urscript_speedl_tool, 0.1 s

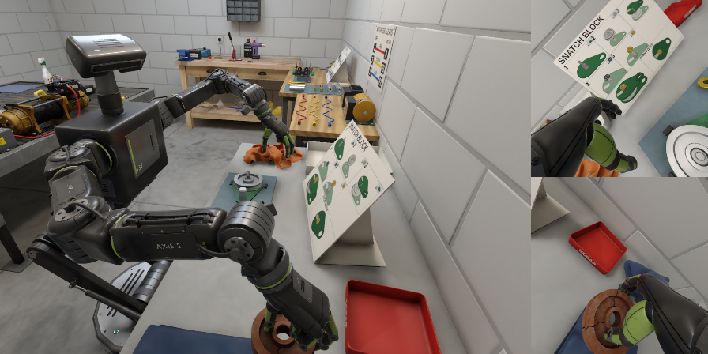R 55 457 277, -15 99 -5, 98 14 -15, 62, tips 15 7 125, 24 83 125, 6 84 125, -10 42 56, -22 42 51. L 48 447 968, -1 100 0, -92 -1 39, 80, tips 15 1 124, 23 -94 125, 6 -94 126, -10 -40 66, -21 -39 59. Base. Camera 575, 1 50 87, 100 -2 0

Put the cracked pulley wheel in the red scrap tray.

speedl(in_tool([0.007, -0.015, -0.010, -0.02, -0.01, 0.00]), a=5) # right
rq_move(131) # right
set_thumb([-0.009, 0.004, 0.003]) # right
set_index([0.000, 0.000, 0.000]) # right
set_middle([0.000, 0.000, 0.000]) # right
set_ring([0.005, 0.015, -0.006]) # right
set_little([0.000, 0.000, 0.000]) # right
speedl(in_tool([-0.004, 0.014, -0.005, 0.00, 0.00, 0.00]), a=5) # left
rq_move(42) # left
set_thumb([0.000, 0.000, 0.000]) # left
set_index([0.000, 0.000, 0.000]) # left
set_middle([0.000, 0.000, 0.000]) # left
set_ring([0.000, 0.000, 0.000]) # left
set_little([0.000, 0.000, 0.000]) # left
set_base([0.058, -0.038, 0.17])
